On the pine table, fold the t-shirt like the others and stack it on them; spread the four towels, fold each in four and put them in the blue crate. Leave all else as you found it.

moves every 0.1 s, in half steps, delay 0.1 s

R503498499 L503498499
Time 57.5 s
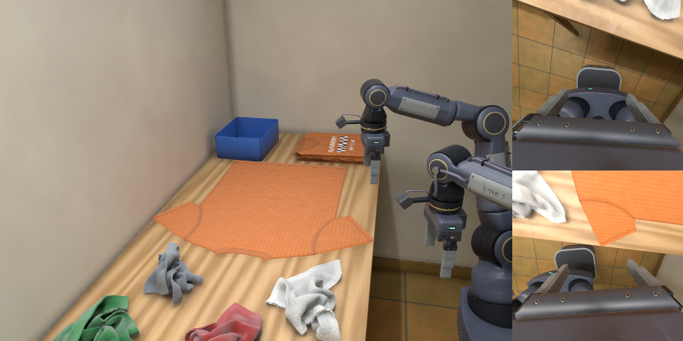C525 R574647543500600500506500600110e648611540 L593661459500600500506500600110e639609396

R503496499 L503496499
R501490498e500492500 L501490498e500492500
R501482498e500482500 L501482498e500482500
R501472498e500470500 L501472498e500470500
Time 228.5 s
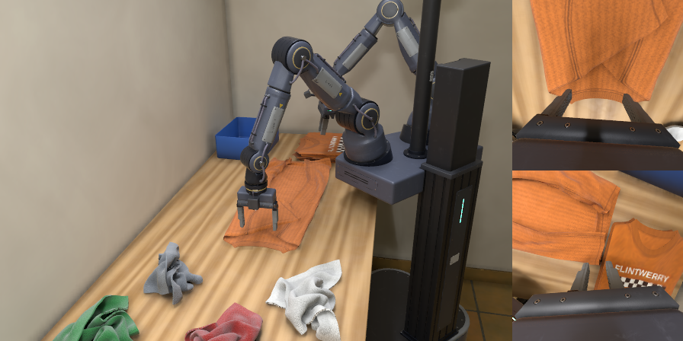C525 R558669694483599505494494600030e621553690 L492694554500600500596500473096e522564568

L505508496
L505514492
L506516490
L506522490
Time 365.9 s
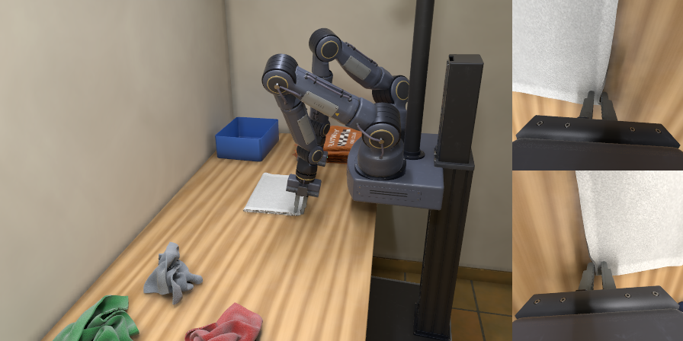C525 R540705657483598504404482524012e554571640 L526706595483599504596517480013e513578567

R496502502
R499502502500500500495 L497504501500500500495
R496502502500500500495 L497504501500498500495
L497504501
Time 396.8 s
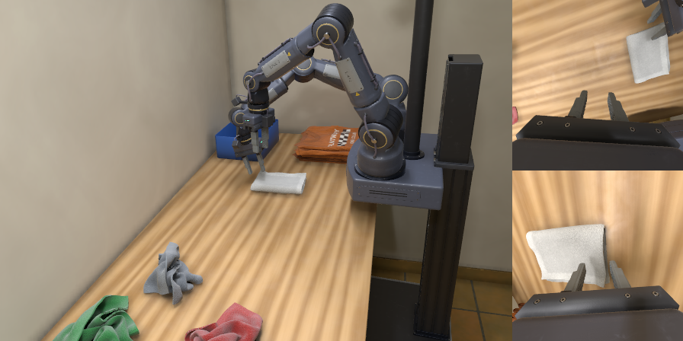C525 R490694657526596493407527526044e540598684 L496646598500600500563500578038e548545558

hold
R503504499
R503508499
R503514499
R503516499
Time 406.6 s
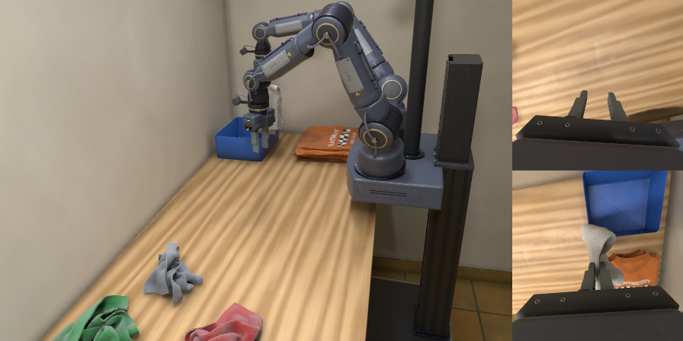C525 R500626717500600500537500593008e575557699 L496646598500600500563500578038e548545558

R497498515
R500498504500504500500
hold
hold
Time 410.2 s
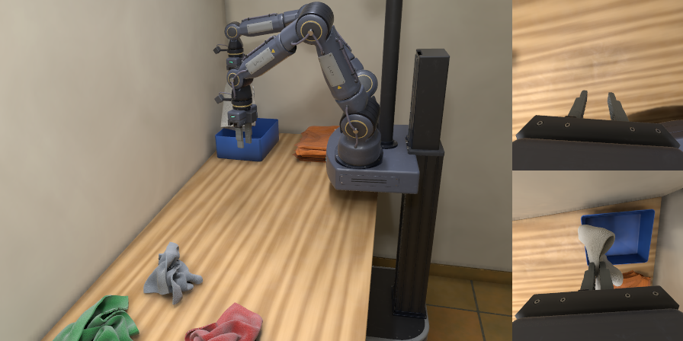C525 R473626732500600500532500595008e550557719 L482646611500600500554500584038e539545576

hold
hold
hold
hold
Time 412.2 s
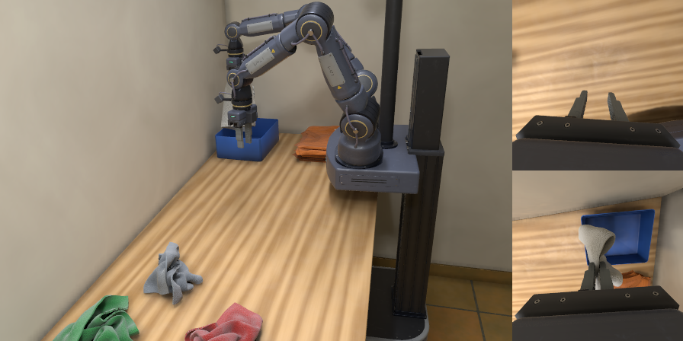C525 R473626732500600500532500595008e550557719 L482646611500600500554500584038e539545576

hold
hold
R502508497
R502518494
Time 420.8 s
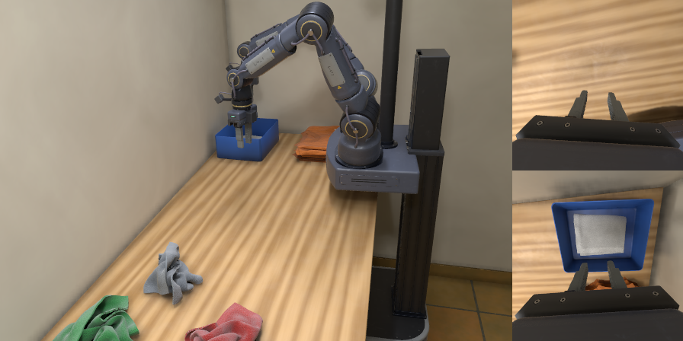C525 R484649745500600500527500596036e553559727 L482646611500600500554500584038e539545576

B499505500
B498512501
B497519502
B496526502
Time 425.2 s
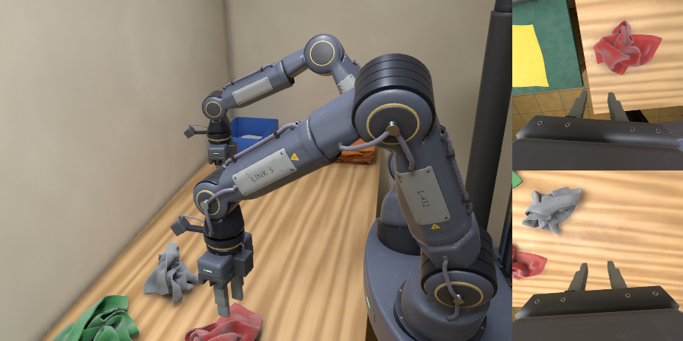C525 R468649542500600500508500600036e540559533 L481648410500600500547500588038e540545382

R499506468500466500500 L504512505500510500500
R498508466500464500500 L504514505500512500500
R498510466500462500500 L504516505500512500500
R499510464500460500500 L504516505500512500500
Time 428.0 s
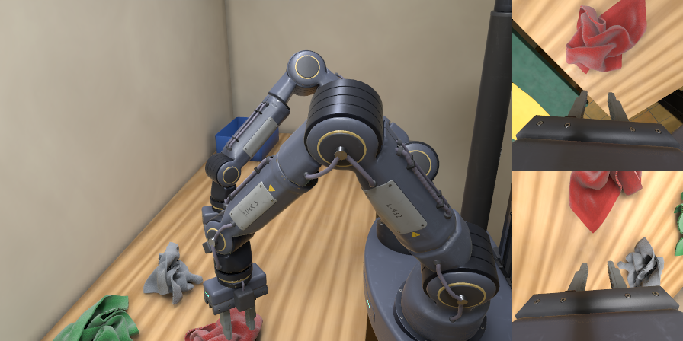C525 R473677490496600497405495469036e526569527 L484670418500600500589500546038e526553385

R518528461499462502500 L504514505500512500500
R518530461501460503500 L502514504500510500500
R518532461500460504500 L502512504499510502500
R518530461500462504500 L502512504499510502500
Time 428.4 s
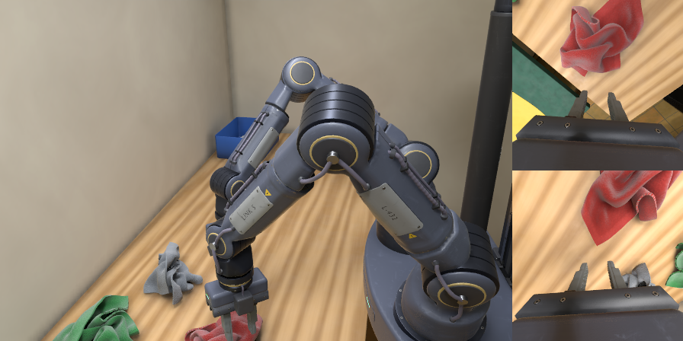C525 R475683483495600496415494447036e523572525 L484673418500600500592500540038e524555386

R517528466499466502500 L504510505500510500500
R514524471499472502500 L502508504500508500500
R512518477499478502500 L502506501500506500500
R510510485499484502500 L503504502500504500500
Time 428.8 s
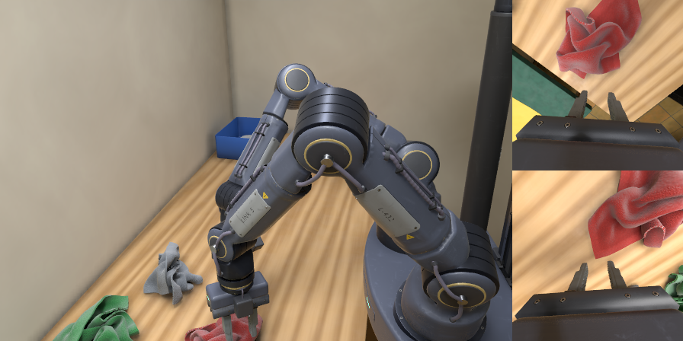C525 R478688476495600495430492429036e520576522 L484675419500600500594500534038e523556386

R505506492500492500500
L502500501500502500500
hold
hold
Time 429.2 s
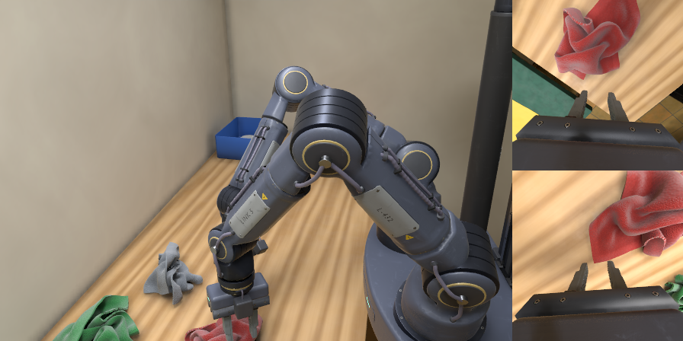C525 R479689476495600494431492428036e519576522 L484675419500600500594500533038e522556386

hold
hold
R502498501
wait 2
R502502501 L506504506501496503500
R502504501 L509512515501494503500
R502508501 L514520523499490502500
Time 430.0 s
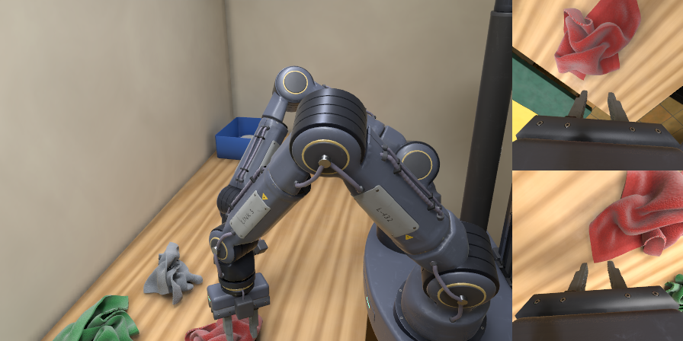C525 R479689476495600494431492428036e519577522 L485676420499600500594501535038e522556388

R502508501 L517526530498488503503
R502510501 L519530536498486503500
R503512499 L520532539498484503500
R503514499 L520534539498482503500
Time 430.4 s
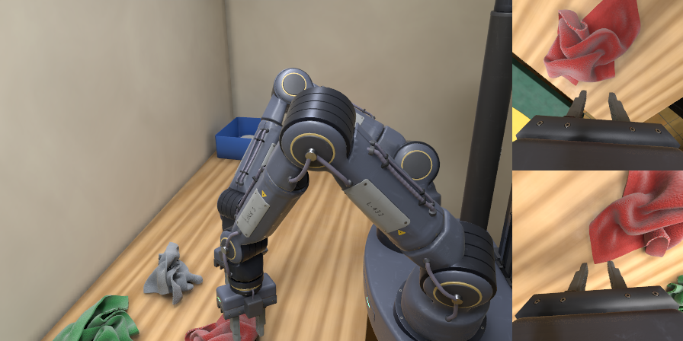C525 R479692476495600494431492428036e518578522 L488682427497600498590503544041e519558397

R503514499 L521534537498482506500
R502510501 L519530534500486504500
R502508501 L515524529498488503500
R500506500 L512518522499490502500
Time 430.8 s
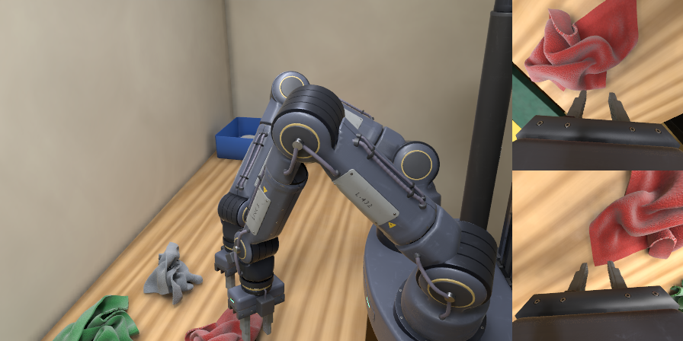C525 R479694476495600494431492428036e517579521 L491689434495600497584506553041e517560409

R501506498 L508514517499494502500
L506506509499496502500
L503502502
hold
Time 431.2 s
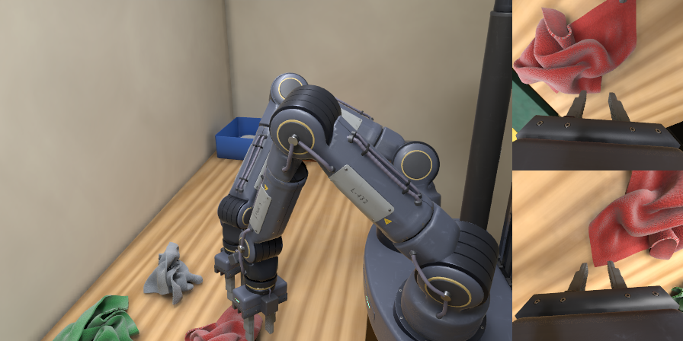C525 R478695476495600494431492428036e517580521 L492691437494600496582507556041e517561414

hold
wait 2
R503500499 L503502499
R501502498 L501508498
R499506497 L502516497
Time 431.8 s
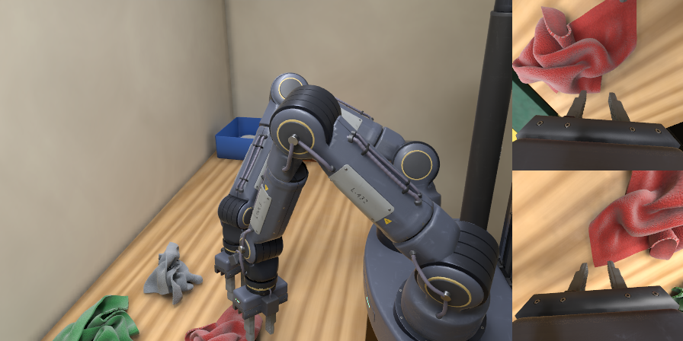C525 R479695476495600494431492428036e516580521 L493692436494600496582507556041e517562414

R499510497 L502520497
R499514497 L502524497
R499514497 L502526497
R499518497 L502528497
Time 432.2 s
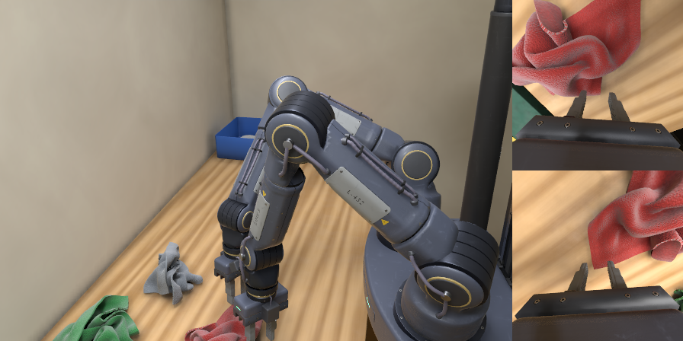C525 R478698475495600494431493428036e515582520 L493697436494600496582507556041e515565417

R500520496 L502526497
R501520498 L501526498
R501520498 L503528499
R503520499 L503524499
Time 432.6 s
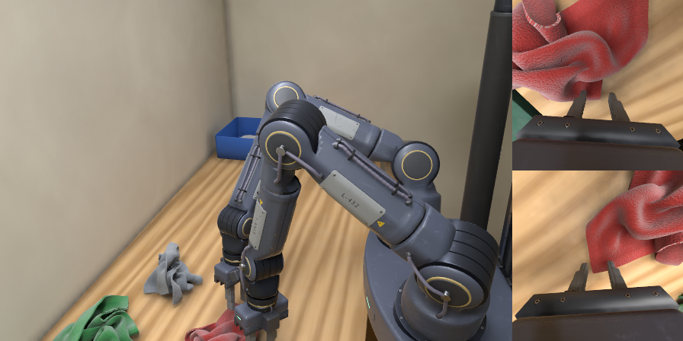C525 R478703475495600494431493428036e513585518 L493703435494600496582507556041e512569421

R501518498e492518502 L503518499
R500514500 L501512498
R502510501 L500510500
hold
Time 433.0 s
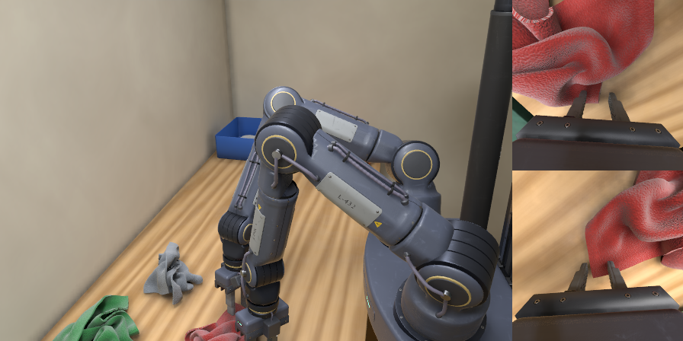C525 R478706475495600494431492428036e512588518 L493705435494600495582508556041e511571423

R503504499
hold
hold
L503506499503500499497
hold
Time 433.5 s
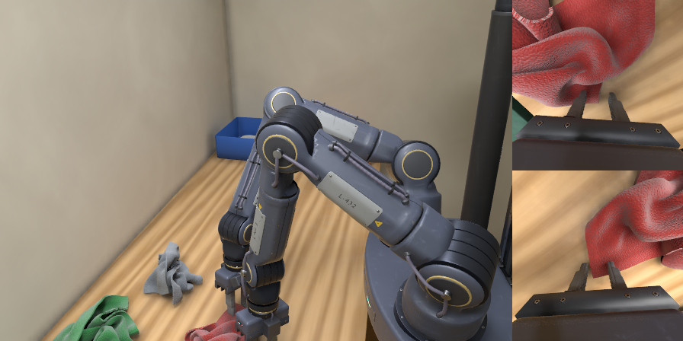C525 R478706475495600495431492428036e512588518 L493705435493600495582508557041e511571423

R501504498500500500495 L501506498501502498493
R499504497499500502500 L499506497
R499504497499500502491 L501506498500500500496
R498504496 L499506497
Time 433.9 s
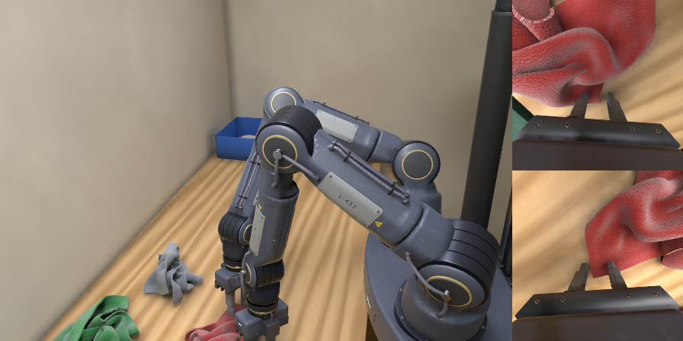C525 R478706475494600495431492428036e512588518 L492705435493600495582509556031e511571423

R496504495496500502487 L499508497500500500496
R498502496 L498506496
R499502497498500503496 L499506497500500500495
R499502494 L498508496499500502500
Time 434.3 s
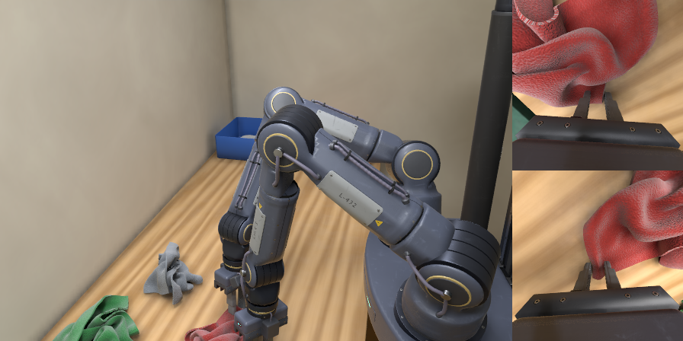C525 R477706474493599493431490428019e512588518 L491705435492600494582510556022e511571424

R499502494499500502497 L498506496499500502496
R498502496496500502500 L498506496499500502500
R498502496496500502497 L498508496499500502495
R498502496498500503500 L498506496498500503500
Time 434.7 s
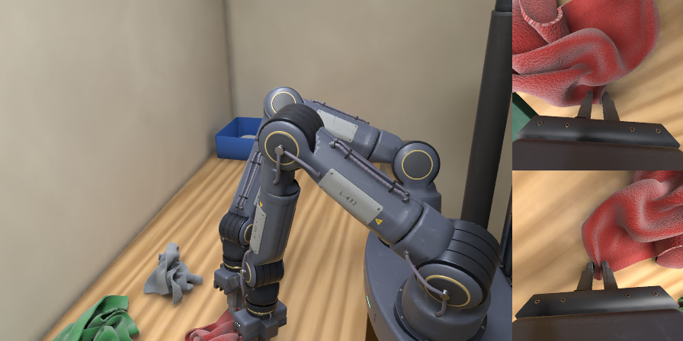C525 R476706473491599491432487428013e512588519 L491705434490599493582512556015e512571426

R498502496498500503496 L499506494498500503495
R496502495 L497508493
R499502497500500500495 L497506493500500500494
R498502496500500500495 L497506493500500500494
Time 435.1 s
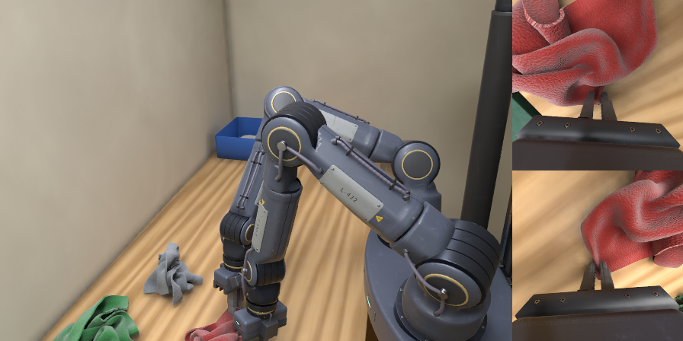C525 R476706473490599490432486428005e512588519 L490705434488599492582514556008e513571428

R500502496 L500508493
R500502496 L499508494
R499502497 L497508493
R499502497
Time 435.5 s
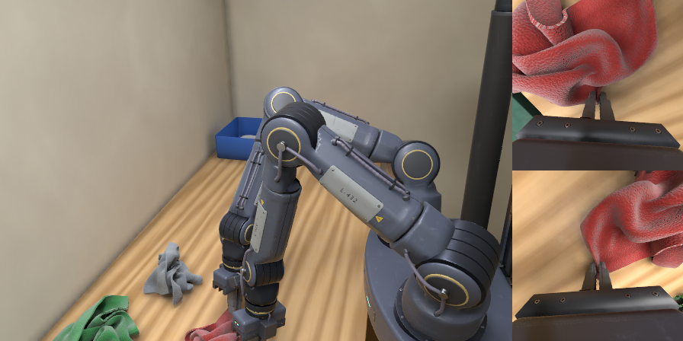C525 R475706472490599490432486428005e512588518 L489705434488599492582514556008e513571427

hold
hold
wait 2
R501486498500502500500 L500492496
R501470498 L500474496500502500500
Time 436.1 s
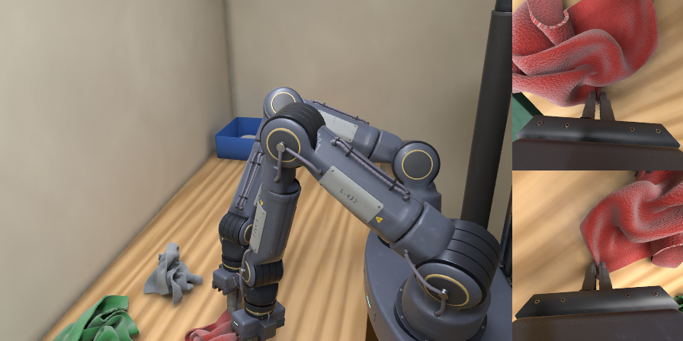C525 R475705472490599490431486429005e512587518 L489704433488599492582514556006e513571427

R502450501501504498500 L502456497
R503434502501504498500 L501436498500504500500
R504422505501510498500 L498424499501508498500
R504418505501514498500 L496418500499512497500
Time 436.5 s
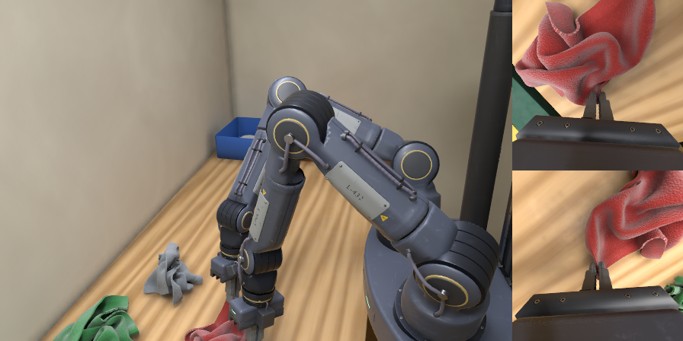C525 R475693473490599491429486431005e517579521 L488693433488599493584514553005e517562418

R503416507501516498500 L494416498499512497500
R505414508499516497500 L493412500501512498500
R505414510500518496500 L493414500502512497500
R505416510502518497500 L492416502500514496500
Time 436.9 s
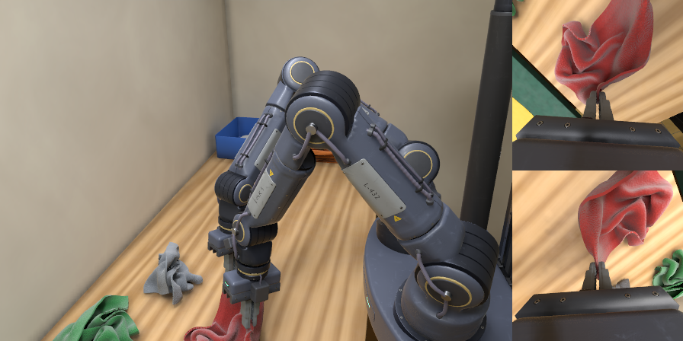C525 R476675475491599492421488440005e525569524 L487675433490599494588512546005e525553404

R502414511502518497500 L490416501499514497500
R504416512501516498500 L488416500501514498500
R503416514499518497500 L487416501501514498500
R506418513500520496500 L487418501500514496500
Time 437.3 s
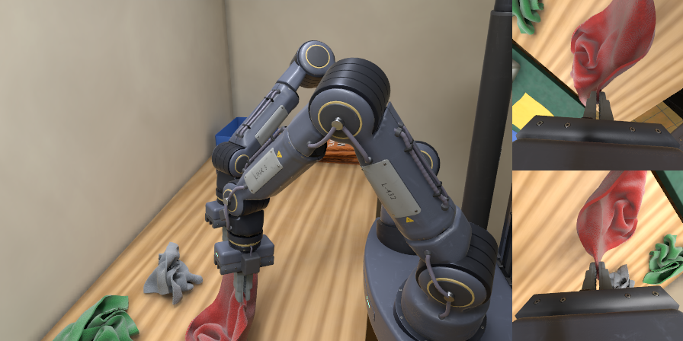C525 R476658477492599494414490450004e533561525 L484658433491599496593510536005e532548395

R505416515502524497500 L487418501500518496500
R505416515502530497500 L487416501500522496500
R505414518503532495500 L486414500500524496500
R505416518502532494500 L486416500500526496500
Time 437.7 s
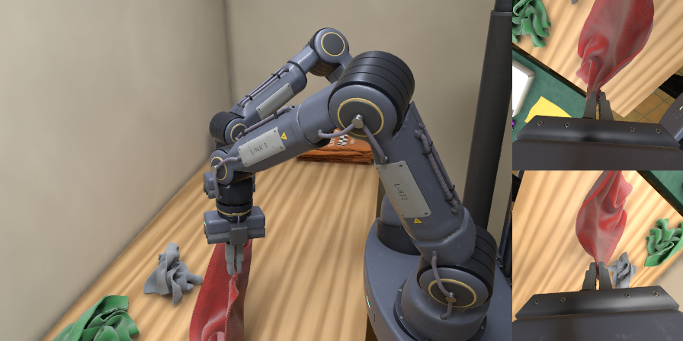C525 R477641480494600496406493468004e541554525 L481641434494600497597507523005e537545390

R506418520502534494500 L483418501500526496500
R506420520502532494500 L482418503502524494500
R506418520502532497500 L480420501502524494500
R505420522502532497500 L478422500500524496500
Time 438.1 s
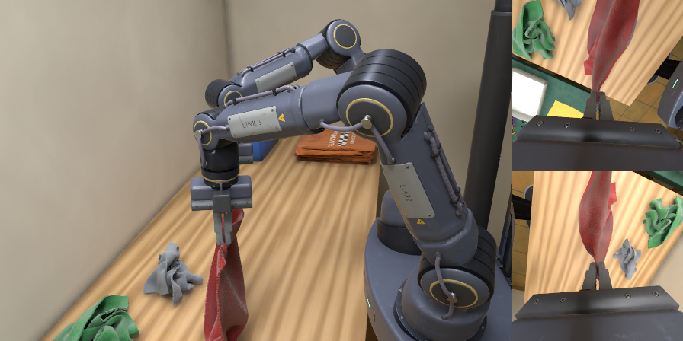C525 R478624484497600498401497490004e546550524 L477624434497600499600503505005e539545388

R506426520502530497500 L481428500502522497500
R507438519500524496500 L486438500502518497500
R506454513500518496500 L488454500499514497500
R503468509502512497500 L492468502498510499500
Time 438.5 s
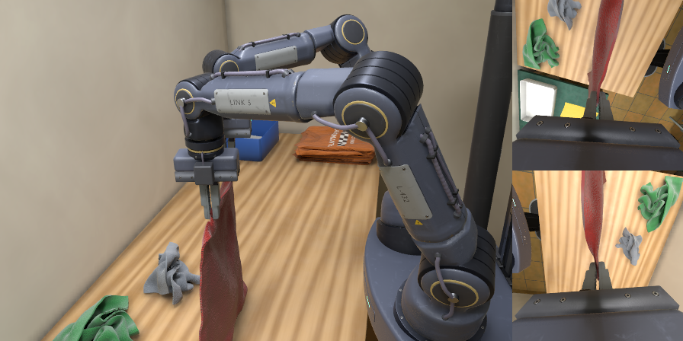C525 R479611488499600499400499508004e549548523 L473611434500600500600500491004e537546388

R504484505501506498500 L497482501500506500500
R503494502
R503498499500502500500
hold
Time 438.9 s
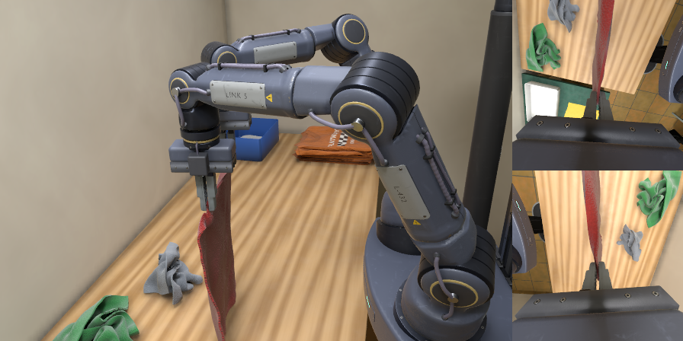C525 R479609489500600500401500511004e549548523 L473609434500600500599500488004e537546388

hold
R502500501
hold
hold
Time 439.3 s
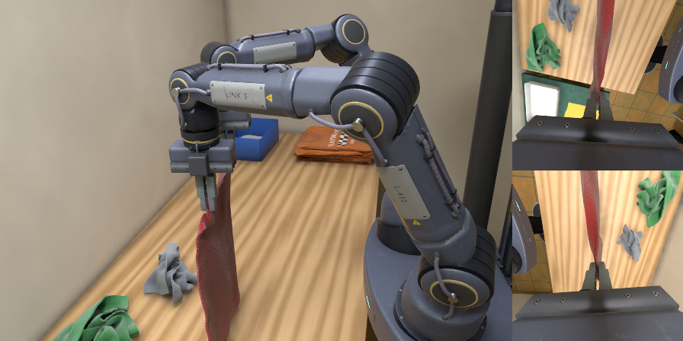C525 R479609489500600500401500511004e549548523 L472609434500600500599500489004e537546388

hold
R503500499
hold
hold
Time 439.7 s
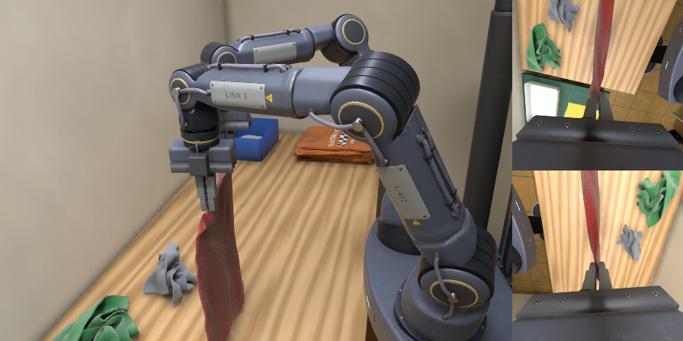C525 R479609489500600500401500511004e549548523 L472609434500600500599500489004e537546388

hold
hold
hold
hold
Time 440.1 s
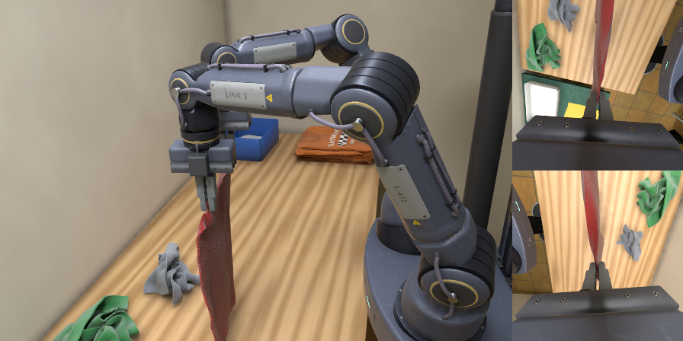C525 R479609489500600500401500511004e549548523 L472609434500600500599500489004e537546388

hold
hold
hold
hold
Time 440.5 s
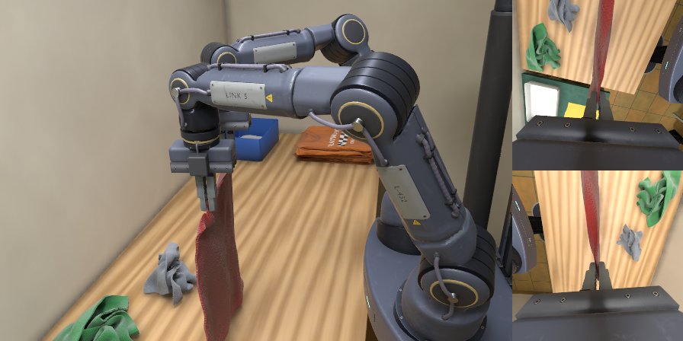C525 R479609489500600500401500511004e549548523 L472609434500600500599500489004e537546388

hold
hold
hold
hold
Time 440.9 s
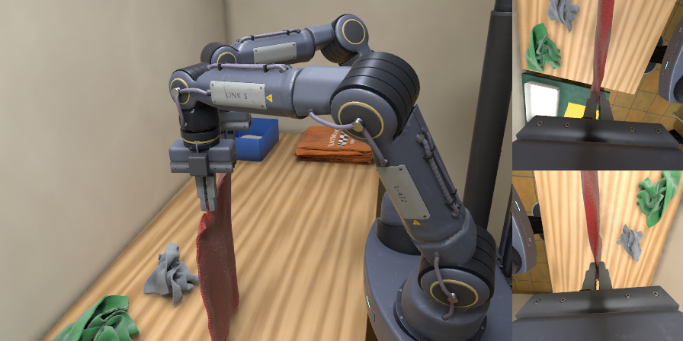C525 R479609489500600500401500511004e549548523 L472609434500600500599500489004e537546388

hold
hold
hold
hold
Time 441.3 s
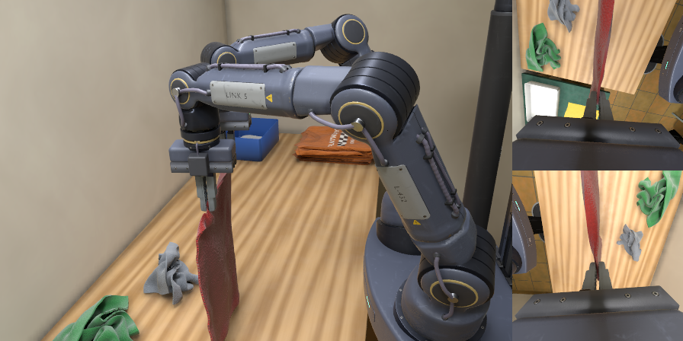C525 R479609489500600500401500511004e549548523 L472609434500600500599500489004e537546388

hold
hold
hold
hold
